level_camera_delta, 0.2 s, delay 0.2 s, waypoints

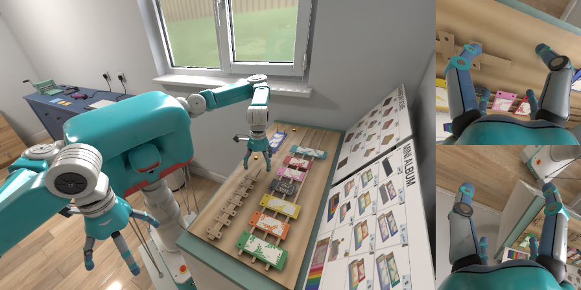R -258 403 253, -1 100 0, 80 1 60, 126, tips 0 -73 123, 72 0 123, 0 72 123, -72 0 123. L 100 554 673, 0 100 1, -49 -1 87, 110, tips 0 62 123, 61 0 123, 0 -61 123, -61 0 123. Base. Camera 611, -7 56 83, 99 13 0

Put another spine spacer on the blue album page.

R500499500500500499500 L464511444501446500499t500500500i500500500m500500500r500500500 B499500500
